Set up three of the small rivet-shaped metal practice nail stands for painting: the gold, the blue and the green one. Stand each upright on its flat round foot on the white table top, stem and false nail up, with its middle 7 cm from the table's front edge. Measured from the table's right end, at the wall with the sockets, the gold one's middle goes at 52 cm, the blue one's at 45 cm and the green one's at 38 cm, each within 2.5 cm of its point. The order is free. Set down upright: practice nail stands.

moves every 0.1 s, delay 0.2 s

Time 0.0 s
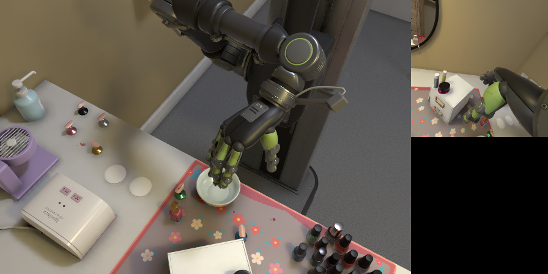C555 R515642333501591459410483460083t516498613i525600610m507602614r489602610l471598591e484617419

R501500500
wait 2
Re499497500
Re498494500
Re498492499
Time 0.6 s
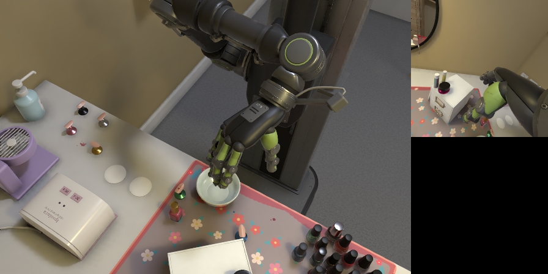C555 R515643333501591459410483460083t516498613i525600610m507602614r489602610l471598591e484617419

Re498491499
Re497490499
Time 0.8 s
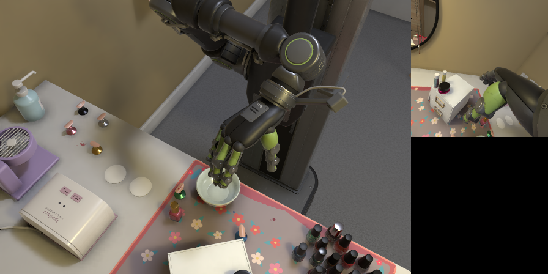C555 R515642333501591459410483460083t516498613i525600610m507602614r489602610l471598591e484616418

Re497489498
R501501500e497487498
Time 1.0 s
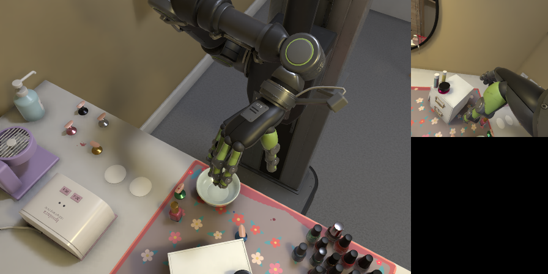C555 R515642333501591459410483460083t516498613i525600610m507602614r489602610l471598591e483614418

Re497486498
Re497485498
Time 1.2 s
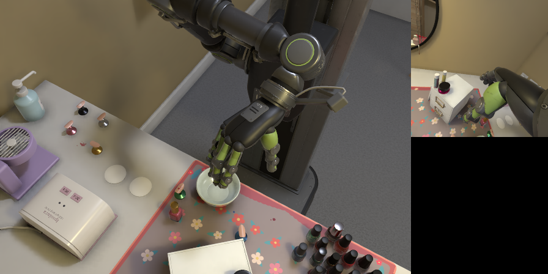C555 R515642333501591459410483460083t516498613i525600610m507602614r489602610l471598591e483611418

Re497484497
Re498482497
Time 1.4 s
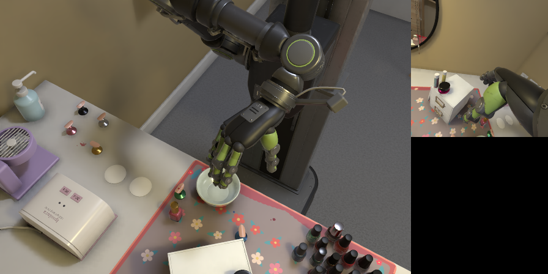C555 R515643333501591459410483460083t516498613i525600610m507602614r489602610l471598591e482609417

R500500500e498482496
Re498482496
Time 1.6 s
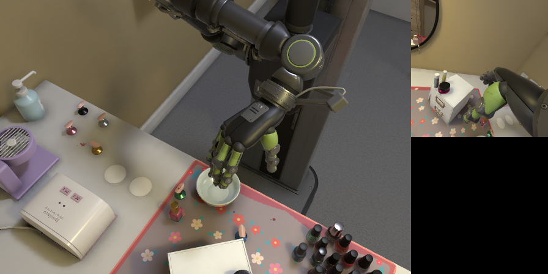C555 R515643333501591459410483460083t516498613i525600610m507602614r489602610l471598591e482605417

Re498482495
Re499482495
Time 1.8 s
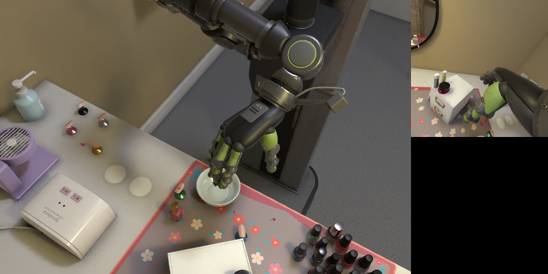C555 R515643333501591459410483460083t516498613i525600610m507602614r489602610l471598591e481601416

Re499483495
Re500483494
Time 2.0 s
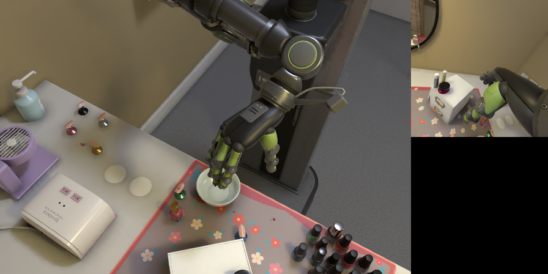C555 R515643333501591459410483460083t516498613i525600610m507602614r489602610l471598591e481598415

Re500483494
Re500483494
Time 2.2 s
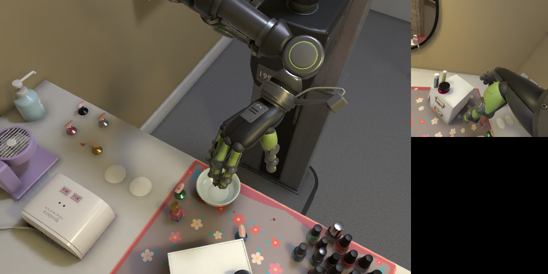C555 R515643333501591459410483460083t516498613i525600610m507602614r489602610l471598591e481594414

Re500483493
Re500483493
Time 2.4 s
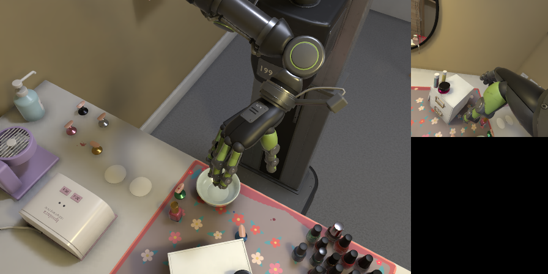C555 R515643333501591459410483460083t516498613i525600610m507602614r489602610l471598591e481590413

Re501483493
Re501484493
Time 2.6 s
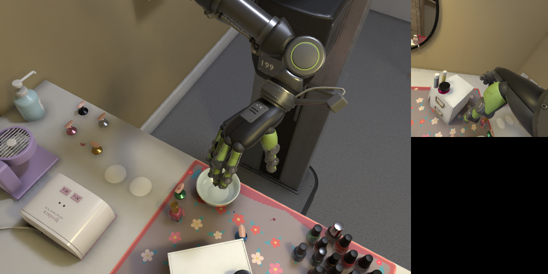C555 R515643333501591459410483460083t516498613i525600610m507602614r489602610l471598591e481587412

Re501484492
R501499500e501484492
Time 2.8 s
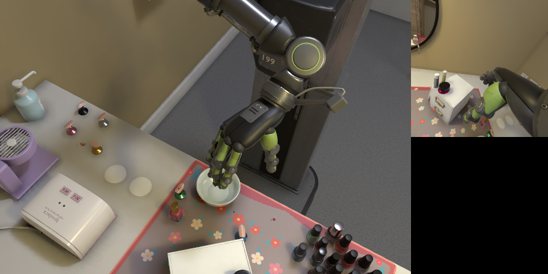C555 R515643333501591459410483460083t516498613i525600610m507602614r489602610l471598591e481583410

Re502484492
Re502485492
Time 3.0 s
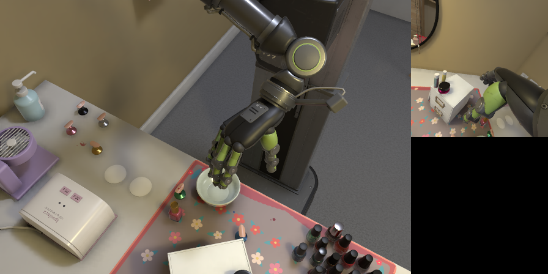C555 R515643333501591459410483460083t516498613i525600610m507602614r489602610l471598591e481580408

Re502487492
Re501489494
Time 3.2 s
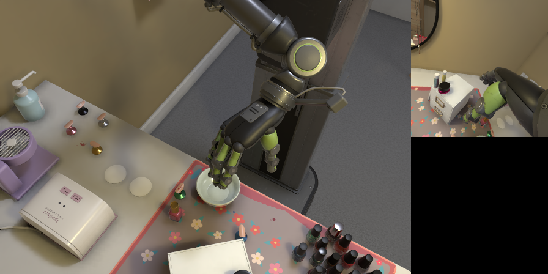C555 R515643333501591459410483460083t516498613i525600610m507602614r489602610l471598591e481577407

Re501492495
hold
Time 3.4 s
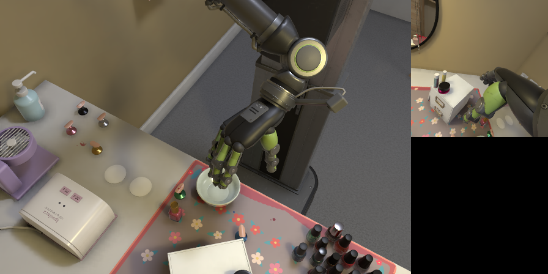C555 R515643333501591459410483460083t516498613i525600610m507602614r489602610l471598591e482574405

R501498500e501495498
Re501496498
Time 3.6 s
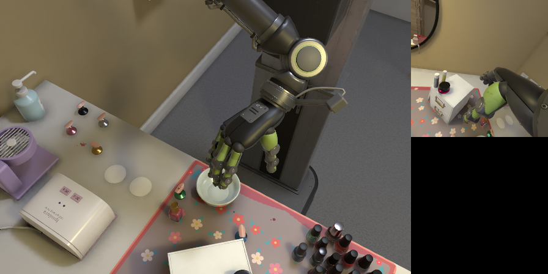C555 R515643333501591459410483460083t516498613i525600610m507602614r489602610l471598591e482572404

hold
hold
